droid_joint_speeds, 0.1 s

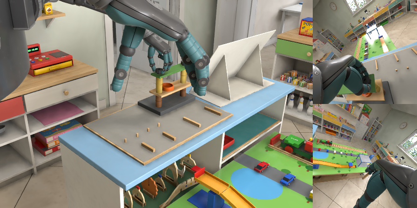R joints 36 124 -13 133 109 -58 34, 388 -361 485, 0 0 -100, 100 0 0, 96, tips 15 -12 123, 21 106 124, 4 106 125, -13 107 122. L joints 84 95 -102 107 99 -38 -23, 460 470 193, 0 1 -100, -89 46 1, 22, tips 16 -28 124, 24 -66 125, 6 -65 125, -10 -43 56. Torso joints 487. Base. Camera 351 -829 682, 7 89 -44, 100 -7 1

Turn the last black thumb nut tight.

[0.00, 0.00, 0.00, 0.00, 0.00, 0.00, 0.00, 0.00, 0.000, 0.000, 0.000, 0.000, 0.000, 0.000, 0.000, 0.000, 0.000, 0.000, 0.000, 0.000, -0.01, -0.32, 0.04, -0.60, 1.23, -0.74, -2.09, 0.92, 0.000, 0.000, 0.000, 0.000, 0.000, 0.000, 0.000, 0.000, 0.000, 0.000, 0.000, 0.000, 0.000, 0.000, 0.000, 0.00]
